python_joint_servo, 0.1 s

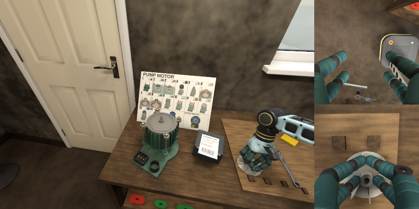R joints 84 82 -100 91 96 -86 -61, 383 -463 39, -22 8 -97, 35 94 0, 0, tips 19 -7 130, 19 6 130, -19 17 131, -19 -17 131. L joints 129 102 -101 128 -79 115 -60, 303 400 241, 0 0 -100, 0 -100 0, 56, tips 19 36 131, 19 -36 131, -19 -37 131, -19 36 131. Torso joints 620. Base. Head -10 35. Camera 139 -15 576, 80 -14 -58, -17 -98 0
right.servo_j([1.464, 1.425, -1.737, 1.589, 1.671, -1.506, -1.069])
right.gripper.move(0.000)
right.move_thumb(0.019, -0.007, 0.130)
right.move_index(0.019, 0.006, 0.130)
right.move_middle(-0.019, 0.017, 0.131)
right.move_ring(-0.019, -0.017, 0.131)
left.servo_j([2.245, 1.779, -1.763, 2.235, -1.374, 2.014, -1.053])
left.gripper.move(0.056)
left.move_thumb(0.019, 0.036, 0.131)
left.move_index(0.019, -0.036, 0.131)
left.move_middle(-0.019, -0.037, 0.131)
left.move_ring(-0.019, 0.036, 0.131)
torso.move(0.620)
base.move(0.000, 0.000, 0.000)
head.move(-0.174, 0.619)

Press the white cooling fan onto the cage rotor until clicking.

right.servo_j([1.476, 1.432, -1.727, 1.599, 1.671, -1.526, -1.066])
right.move_thumb(0.019, -0.005, 0.130)
right.move_index(0.019, 0.003, 0.129)
right.move_middle(-0.019, 0.011, 0.129)
right.move_ring(-0.019, -0.011, 0.129)
left.move_index(0.019, -0.037, 0.131)
